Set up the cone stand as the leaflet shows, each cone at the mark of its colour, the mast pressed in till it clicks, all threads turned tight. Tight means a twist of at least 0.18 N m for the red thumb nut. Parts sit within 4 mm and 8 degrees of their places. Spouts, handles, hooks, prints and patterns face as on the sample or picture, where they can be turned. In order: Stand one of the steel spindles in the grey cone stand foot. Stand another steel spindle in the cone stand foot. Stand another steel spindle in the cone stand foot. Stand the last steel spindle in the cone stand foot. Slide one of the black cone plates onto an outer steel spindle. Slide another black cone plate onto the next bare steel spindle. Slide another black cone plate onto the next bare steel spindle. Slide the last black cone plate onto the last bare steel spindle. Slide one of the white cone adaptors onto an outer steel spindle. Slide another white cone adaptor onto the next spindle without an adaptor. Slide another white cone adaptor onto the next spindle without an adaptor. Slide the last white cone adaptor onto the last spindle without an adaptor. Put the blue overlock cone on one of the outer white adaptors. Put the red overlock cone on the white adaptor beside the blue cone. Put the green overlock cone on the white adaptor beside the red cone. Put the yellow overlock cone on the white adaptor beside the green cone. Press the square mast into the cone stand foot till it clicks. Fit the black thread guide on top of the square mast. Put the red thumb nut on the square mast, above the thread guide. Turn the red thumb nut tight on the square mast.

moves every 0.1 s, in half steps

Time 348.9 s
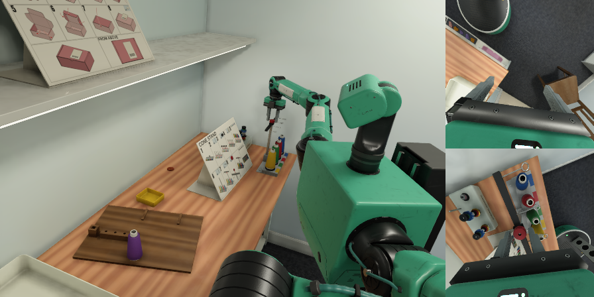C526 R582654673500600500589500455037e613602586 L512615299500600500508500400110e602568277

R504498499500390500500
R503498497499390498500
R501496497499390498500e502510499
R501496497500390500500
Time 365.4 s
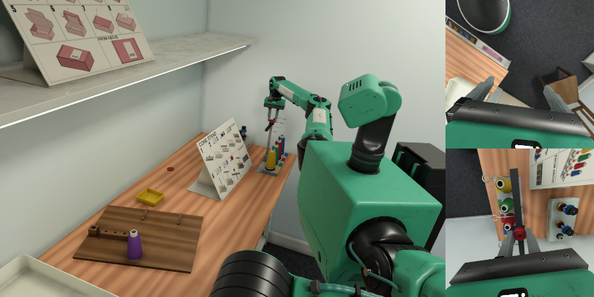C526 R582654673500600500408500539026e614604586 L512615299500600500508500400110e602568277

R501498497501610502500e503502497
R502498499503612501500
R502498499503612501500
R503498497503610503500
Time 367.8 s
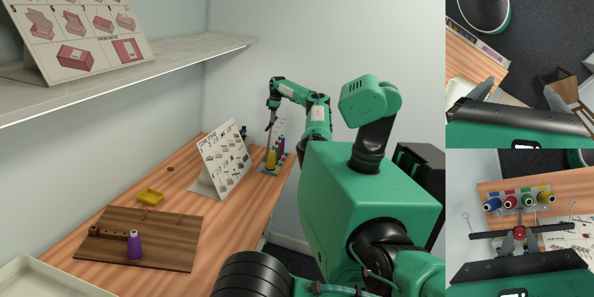C526 R583655673500600500467500406026e613601586 L512615299500600500508500400110e602568277

R499498498501550502500
R501498497500530500500
R501498497500514500500
hold
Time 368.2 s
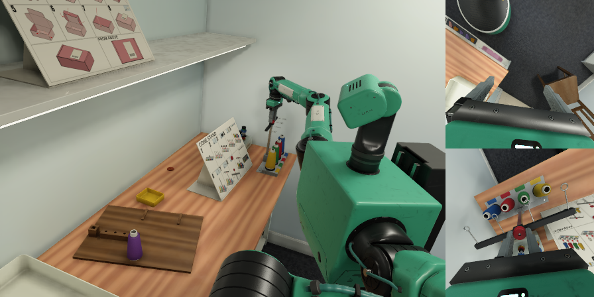C526 R582655674500600500442501418027e613600586 L512615299500600500508500400110e602568277

hold
R503498497501528502500
R503498497501552502500
R501498497500542500500
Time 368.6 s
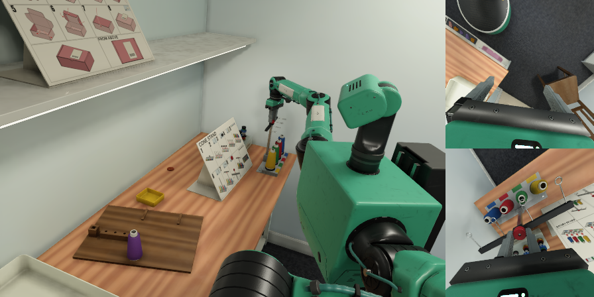C526 R582655673500600501428500431027e613600585 L512615299500600500508500400110e602568277

R501498497
hold
hold
R501498497500500500511
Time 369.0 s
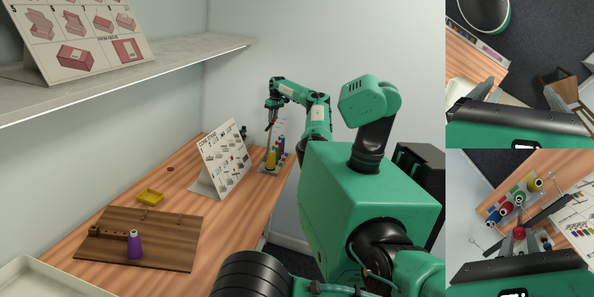C526 R582655673500600500423501436026e613600586 L512615299500600500508500400110e602568277

hold
hold
hold
R504498499501492502500
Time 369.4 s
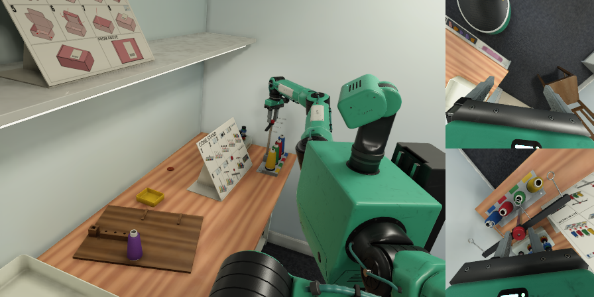C526 R582655673500600500423501436037e613600586 L512615299500600500508500400110e602568277

R504498499500456500500
R504496499500416500500e501508504
R501496497499396498500
R501498497499392498500
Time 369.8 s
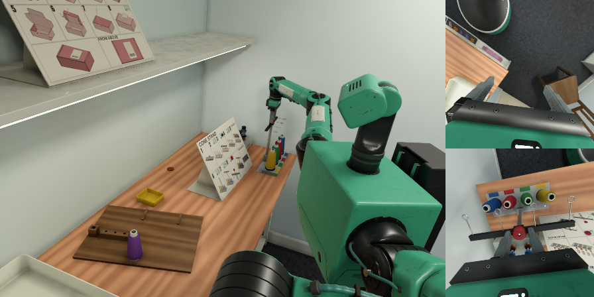C526 R582655673500600500463500407037e614601586 L512615299500600500508500400110e602568277

R501498497499392498500e499506503
R502498499500392500500
R502498499500392500500
R504498499499392498500
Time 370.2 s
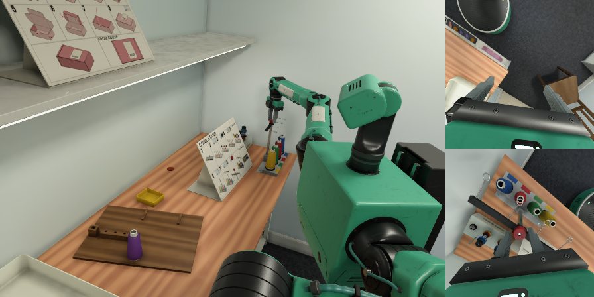C526 R582655673500600500549501413037e614601586 L512615299500600500508500400110e602568277

R503496497499394498500e501508502
R501496497499392498500
R502498499499390498500
R502498499499390498500
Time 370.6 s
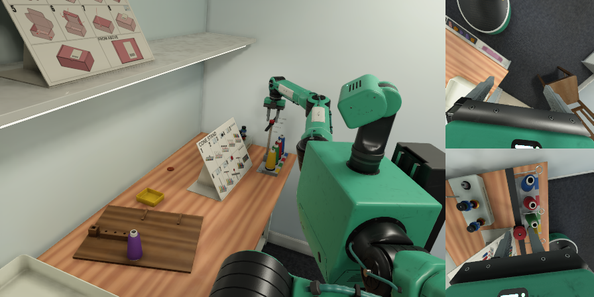C526 R582655673500600500596500474037e613602586 L512615299500600500508500400110e602568277

R501498497500392500500e504506500
R503498497500394500500
R504498499500394500500
R504498499499392498500
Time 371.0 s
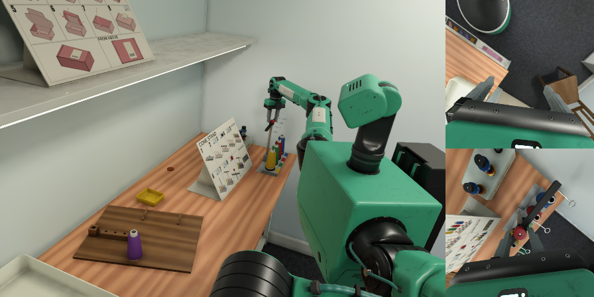C526 R582655673500600500587500549037e614603586 L512615299500600500508500400110e602568277

R501496497499390498500e499508503
R501496497499398498500
R501498497500436500500
R504498499500476500500
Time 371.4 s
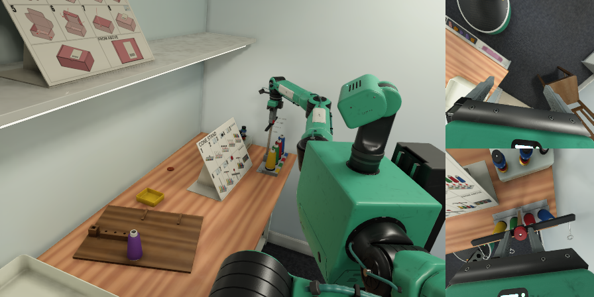C526 R582655673500600501546499589037e614604586 L512615299500600500508500400110e602568277

hold
R502498499500500500463
hold
hold
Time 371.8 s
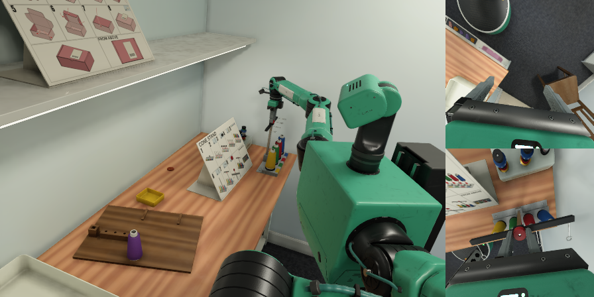C526 R582655673500600501545499589026e614604586 L512615299500600500508500400110e602568277

hold
R501496497500506500500
R501496497500534500500
R501496497501566502500
R503498497501582502500
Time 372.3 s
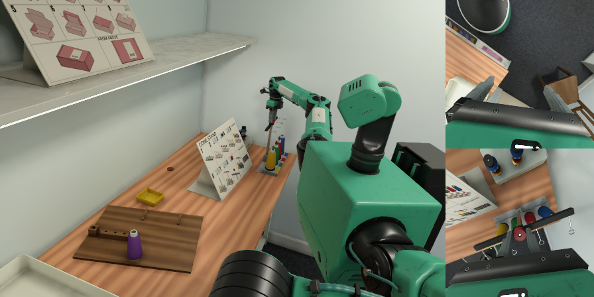C526 R582655673500600500558499582027e614603586 L512615299500600500508500400110e602568277

R502498495501580502500
R500498496501552502500
hold
hold
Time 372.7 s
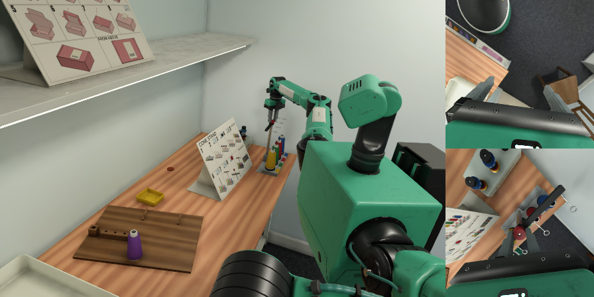C526 R582655673500600500587500549026e614603586 L512615299500600500508500400110e602568277

hold
R501496497500502500511
hold
hold
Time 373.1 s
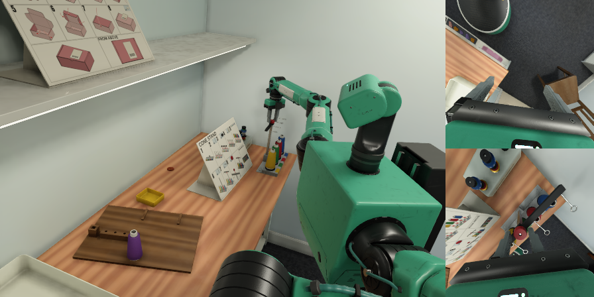C526 R582655673500600500587500549037e614603586 L512615299500600500508500400110e602568277

R502498499500502500500
R502492499
R502478499e496500501
R503456497
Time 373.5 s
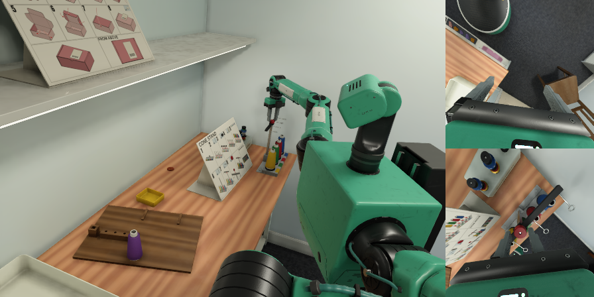C526 R582652673500600500588500548037e614602586 L512615299500600500508500400110e602568277

R503434497
R498422484500500500505
R489424459
R481438434500500500508
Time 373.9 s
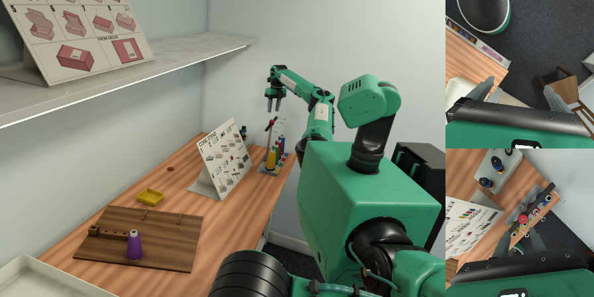C526 R581639670500600500588500548042e616596584 L512615299500600500508500400110e602568277

R477462412e576484469
R474480405501500502507e575498471
R474488411e562498472
R478492427498500501503
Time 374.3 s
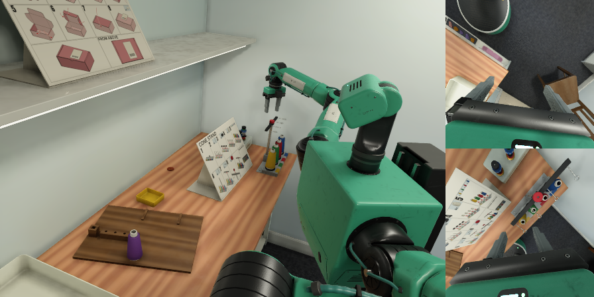C526 R576633652500600501588499548057e630594578 L512615299500600500508500400110e602568277

R484494448
R490496469
hold
R500500496
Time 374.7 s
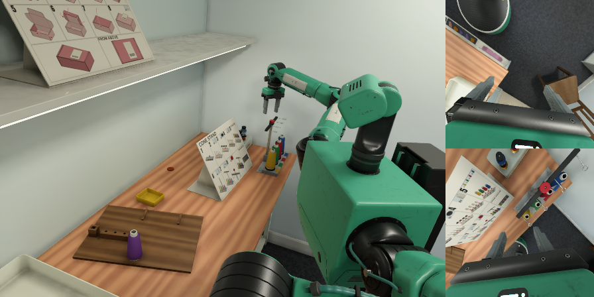C526 R573632645500600501588499548060e634593576 L512615299500600500508500400110e602568277

hold
hold
hold
hold
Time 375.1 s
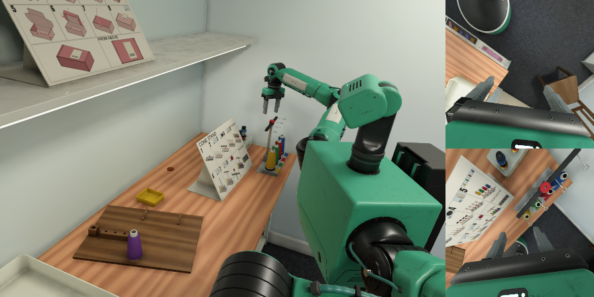C526 R573632645500600500588500548060e634593576 L512615299500600500508500400110e602568277

hold
hold
hold
hold
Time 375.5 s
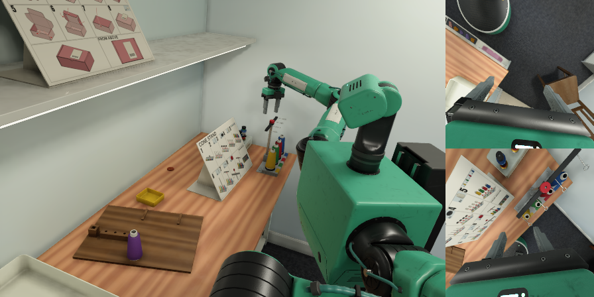C526 R573632645500600500588500548060e634593576 L512615299500600500508500400110e602568277

done
